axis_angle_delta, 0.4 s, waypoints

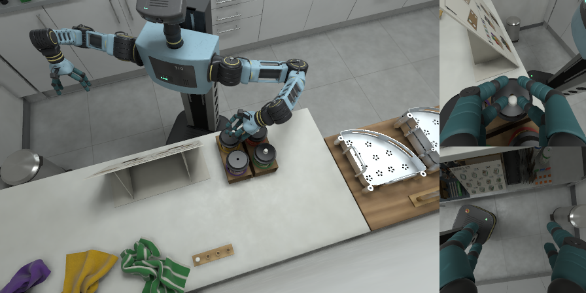R 286 -403 184, 24 12 -96, 42 -91 -1, 103, tips 19 -60 131, 19 60 132, -19 60 131, -19 -60 131. L 293 306 178, 16 -70 -69, -98 -22 0, 12, tips 19 14 131, 19 -14 131, -19 -14 131, -19 14 131. Base. Camera 764 413 1087, -39 -13 -91, -29 96 -2

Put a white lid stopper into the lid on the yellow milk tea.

right position: 0.0 0.0 0.0; gripper: 10.4; thumb: 0.0 0.0 0.0; index: 0.0 0.0 0.0; middle: 0.0 0.0 0.0; ring: 0.0 0.0 0.0
left position: 0.3 -1.1 -1.1; rotation: -0.98 0.15 0.14 0.1; gripper: 1.2; thumb: 0.0 0.0 0.0; index: 0.0 -0.1 -0.1; middle: 0.0 0.2 0.0; ring: 0.0 -0.2 -0.1
base: 0.0 0.0 0.0
